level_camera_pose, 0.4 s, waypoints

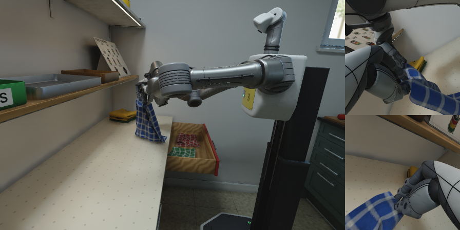R -198 239 1249, -6 100 -2, -80 -3 60, 0, tips 17 40 134, 25 55 136, 6 56 136, -11 51 132. L -133 240 1127, -23 88 42, 28 47 -83, 0, tips 18 -44 133, 24 -59 135, 6 -60 135, -11 -56 131. Base. Camera 1313, 2 26 97, 100 -7 0
R451560562494600498420497560000t500500500i500500500m500500500r500500500 L467560532477588542528547417000t500500500i500500500m500500500r500500500 B500500500

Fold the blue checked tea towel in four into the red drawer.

R451557569494600498426497568000t501512497i498492497m500495497 L463557536484588544516546413000t500494498i499504498m500502499r500499500
